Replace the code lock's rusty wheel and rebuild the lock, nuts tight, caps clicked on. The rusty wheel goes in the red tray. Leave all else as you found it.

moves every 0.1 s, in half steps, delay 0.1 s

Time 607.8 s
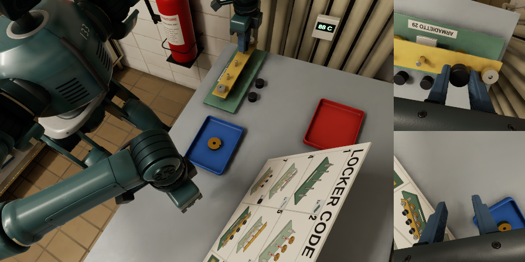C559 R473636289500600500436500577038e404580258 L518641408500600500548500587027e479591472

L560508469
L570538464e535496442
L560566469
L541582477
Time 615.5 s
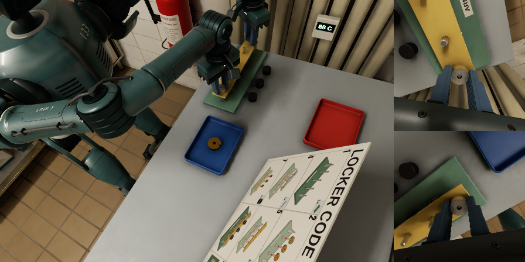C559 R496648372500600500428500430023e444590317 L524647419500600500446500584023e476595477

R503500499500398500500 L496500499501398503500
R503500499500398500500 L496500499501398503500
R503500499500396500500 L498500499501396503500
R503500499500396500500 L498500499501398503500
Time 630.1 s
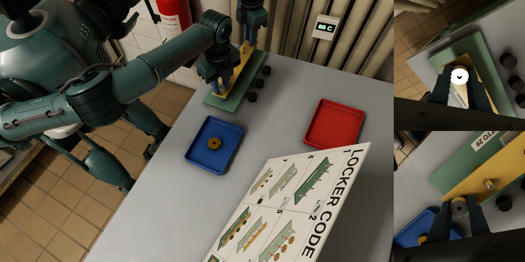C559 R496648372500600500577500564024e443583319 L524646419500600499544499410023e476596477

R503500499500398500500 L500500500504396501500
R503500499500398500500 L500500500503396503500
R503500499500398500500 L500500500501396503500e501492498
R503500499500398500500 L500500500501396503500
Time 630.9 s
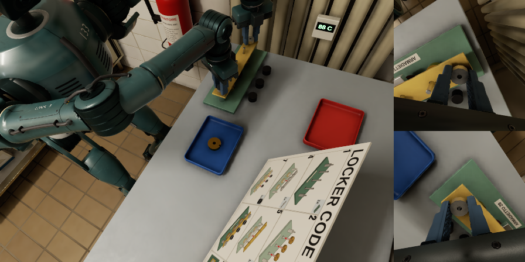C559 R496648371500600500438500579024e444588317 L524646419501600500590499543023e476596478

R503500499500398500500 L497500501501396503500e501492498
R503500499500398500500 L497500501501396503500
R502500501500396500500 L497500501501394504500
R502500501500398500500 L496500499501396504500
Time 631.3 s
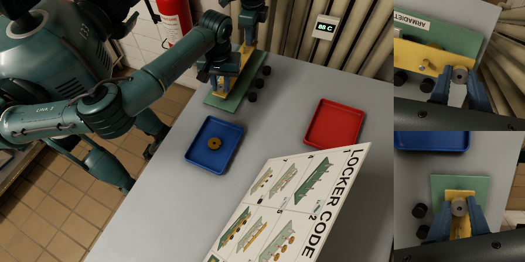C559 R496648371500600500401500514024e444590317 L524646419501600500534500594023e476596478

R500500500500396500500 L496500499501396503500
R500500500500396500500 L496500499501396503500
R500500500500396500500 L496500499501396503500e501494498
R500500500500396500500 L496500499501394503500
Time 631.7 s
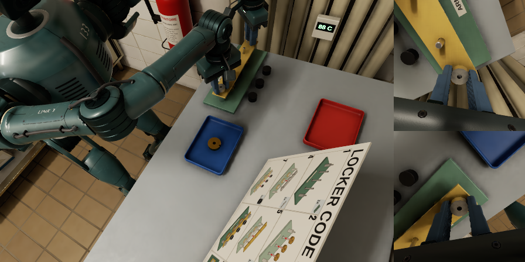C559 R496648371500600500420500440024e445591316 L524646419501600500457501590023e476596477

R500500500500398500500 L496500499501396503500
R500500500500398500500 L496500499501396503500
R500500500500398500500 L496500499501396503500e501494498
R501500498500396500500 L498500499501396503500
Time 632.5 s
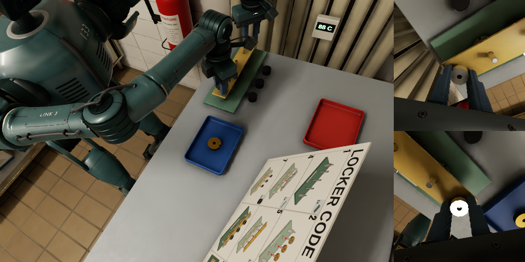C559 R496648372500600500552500415024e445594316 L524646419501600500407501464023e476595477

hold
R501500498500500500500
hold
R501500498500502500512 L499500497499504502513
R501500498500514500500 L499500497499514502500
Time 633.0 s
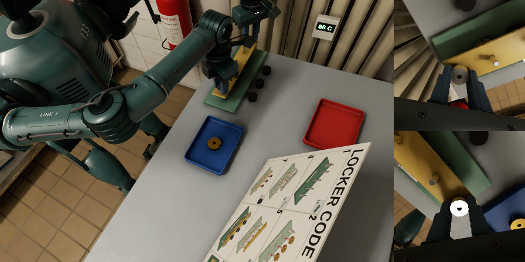C559 R496648372500600500556500417024e445594316 L524646419501600500408501460023e476595477

R500500500500530500500 L500500500499530502500
R499500502500562500500 L499500502499562502500
R499500502500592500500 L500500500498592499500e501492498
R500500500500606500500 L500500500498608499500
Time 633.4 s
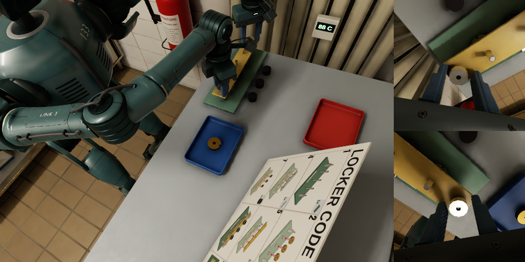C559 R497648371500600500534500406036e445594316 L524646419500600500401500484036e476596477

R500500500500608500500 L500498500498610499500
R500500500500608500500 L500500500498610499500
R500500500500608500500 L500500500500610500500
R500500500500606500500e497486501 L500500500500608500500
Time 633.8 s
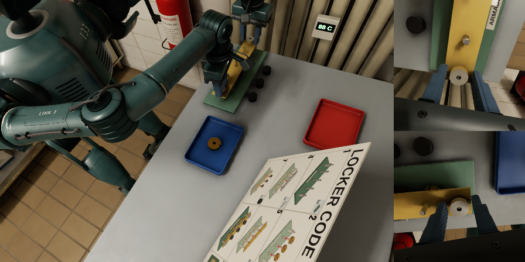C559 R497648371500600500456500410036e445593316 L524646419500600500421500561036e476595477

R500500500500608500500 L500500500498608499500
R499500502500608500500 L500500500498608499500e501494498
R499500502500608500500 L500500500500610500500
R500500500500606500500 L500500500500610500500
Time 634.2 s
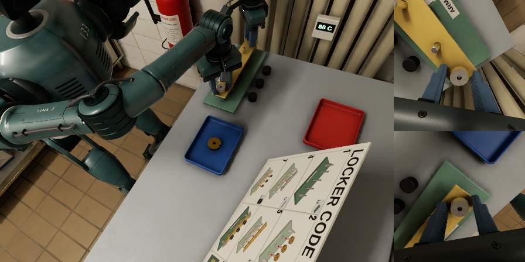C559 R497648372500600500404500470036e445590317 L523646419500600500490500600036e476595477

R501500498501608498500 L499500502498610499500
R500500500501608498500 L502500501498610499500
R500498500500608500500 L500500500500610500500
R500500500500608500500 L500500500500610500500e501494498
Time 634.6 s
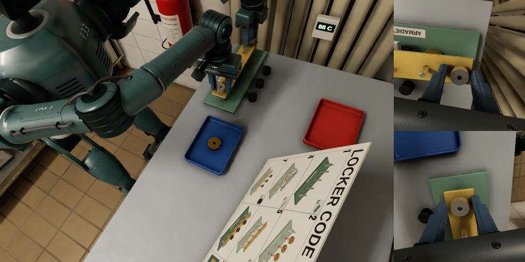C559 R496648372500600500418500557036e444588317 L524646419500600500574500568036e476596477

R500500500500608500500 L500500500498608499500
R500500500500608500500 L500498500498610499500
R500500500500608500500 L500500500500610500500
R500500500500608500500 L500502500500610500500
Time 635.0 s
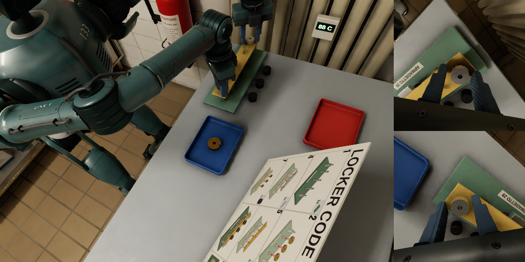C559 R497648371500600500474500597036e444587318 L524646419500600500600500503036e476596477

R500498500500608500500 L500500500498610499500
R500500500500608500500 L500500500498608499500e501494498
R500500500500608500500 L500500500498610499500
R500500500501608498500 L501500498498610499500
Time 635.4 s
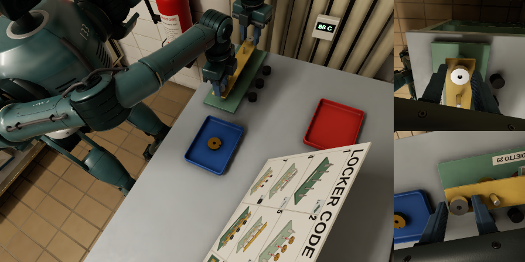C559 R497648371500600500552500585036e444585319 L524646419500600500570500429036e476596477

R500500500500608500500 L499500502500610500500
R500500500500608500500 L500500500500610500500
R500498500500608500500 L500500500498610499500
R500500500500608500500e495480509 L500500500498608499500e498496499
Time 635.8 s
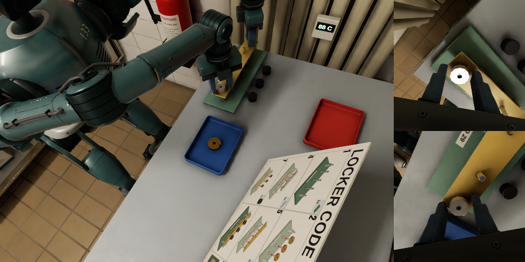C559 R497648371500600500599500511036e443582320 L524646419500600500485500401036e476597477

R500500500500600500500 L500500500498602499500
R500500500500562500500 L501500498498564499500
R500500500502522501500 L500500500500522500500
L500500500500504500500
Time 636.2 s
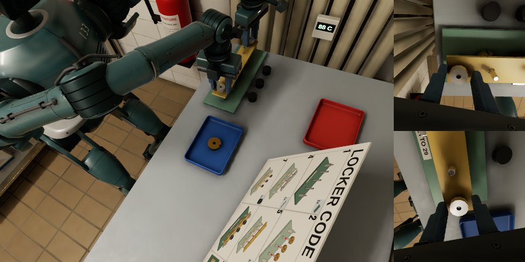C559 R497648371500600500590500456036e442579321 L524646419500600500433500425036e476597477

R500500500500500500500
hold
R500500500500500500464 L500500500500500500464
hold
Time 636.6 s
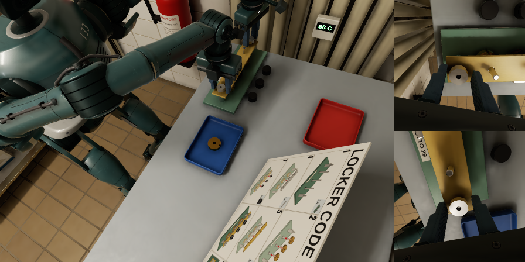C559 R497648371500600500589500454036e442579321 L524646419500600500432500427035e476597477

hold
hold
hold
hold
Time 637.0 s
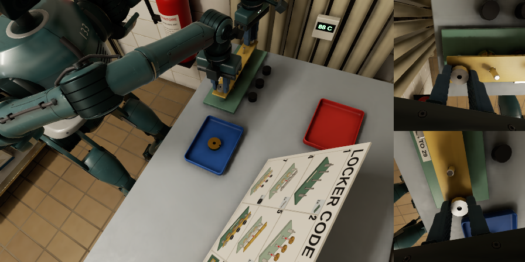C559 R496648372500600500589500454023e442579321 L524646419500600500432500427025e476597477

R501500498500492500500 L498500499500492500500
R501500498500458500500 L498500499500456500500
R501500498498420499500 L498500499500418500500
R501500498500400500500 L498500499502398501500
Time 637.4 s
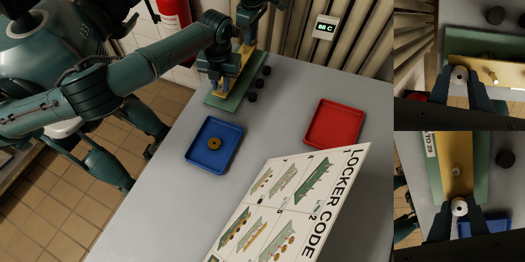C559 R496648372500600500597500474023e442580321 L524646419500600500450500414025e476597477

R501500498500396500500 L498500499502394501500e501494498
R501500498501396498500 L498500499502394501500
R501500498500398500500 L498500499502394501500
R503500499498398499500 L498500499501394503500
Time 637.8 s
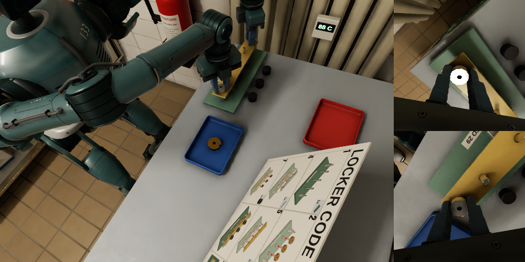C559 R496648372499600500582500557023e443583319 L524646419501600499535499406025e476597478

R503500499501398498500 L498500499501396503500
R503500499501396498500 L498500499503396503500e501490498
R503500499501396498500 L498500499503396503500
R503500499500398500500 L498500499501396503500
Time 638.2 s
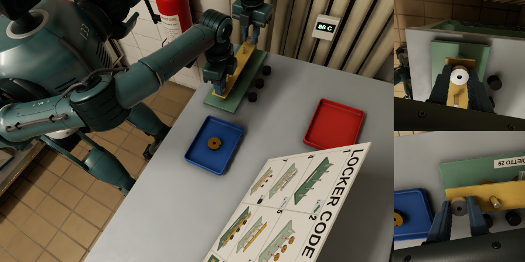C559 R496648372499600500529500596023e444585318 L524646419501600499586499449025e476596478

R503500499501398498500 L498500499501396503500
R503500499501398498500 L498500499501396503500
R503500499500398500500 L498500499501396503500
R503500499500396500500 L498500499501394503500e501492498
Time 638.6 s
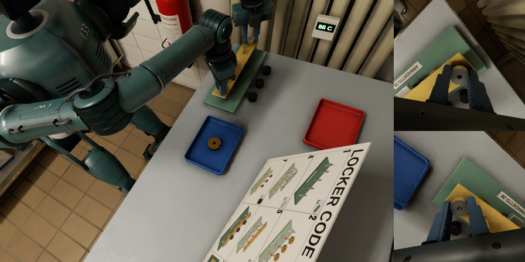C559 R496648371499600500454500589023e444588317 L524646419501600500597499525025e476596478

R503500499501398498500 L498500499501396503500
R502500501501398498500 L498500499501396503500
R502500501500396500500 L498500499501396503500
R502500501500396500500 L498500499501394503500
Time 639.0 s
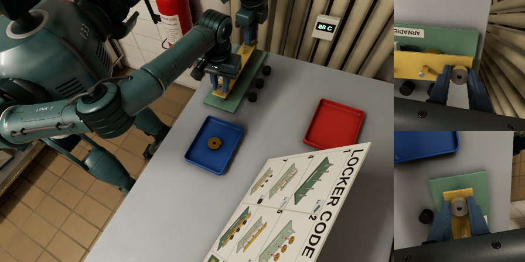C559 R496648371500600500405500532023e444589317 L524646419501600500551499586025e476596477

R502500501500398500500 L498500499499396502500
R502500501500398500500 L498500499499396502500e501494498
R500500500500398500500 L498500499501396503500
R500500500500396500500 L498500499499396502500
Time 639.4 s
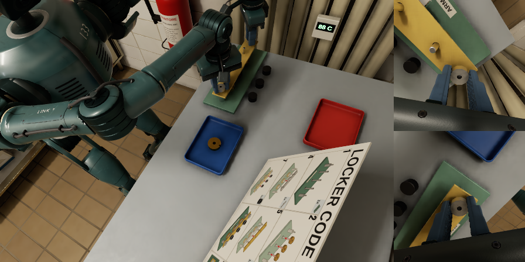C559 R496647371500600500410500457023e445591317 L524646419501600500476500597025e476595477

R500500500500396500500 L498500499499396502500
R500500500500396500500 L498500499501394503500
R500500500500398500500 L498500499501396503500e501494498
R500500500500398500500 L498500499501396503500
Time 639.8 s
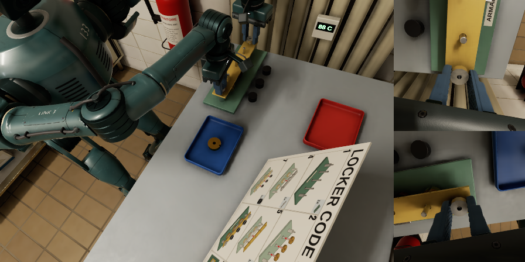C559 R497647372500600500465500406023e445593316 L524646419501600500414501552025e476596477

R500500500500396500500 L498500499501394503500
R501500498500396500500 L498500499501396503500
R501500498500404500500 L498500499501402503500
R501500498500442500500 L498500499501440503500
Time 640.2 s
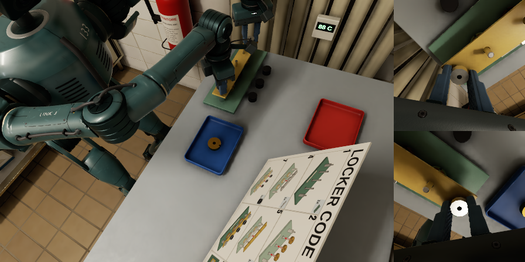C559 R497647372500600500540500408023e445594316 L524646419501600500403501477025e476595478

R501500498500478500500 L498500499501478503500
hold
hold
R501500498500514500513 L498500499499514502511
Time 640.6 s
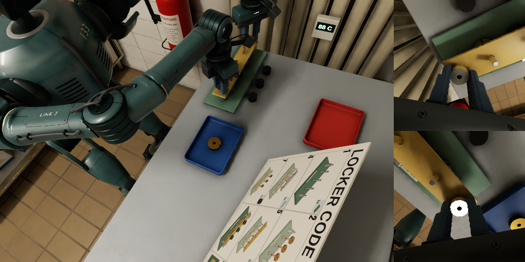C559 R496647372500600500556500417023e445594316 L524646419501600500408501460025e476596477

R501500498500532500500 L498500499499532502500e501492498
R501500498500564500500 L500500500499564502500
R500500500500592500500 L503498499500592500500
R499500502500606500500 L500500500500606500500
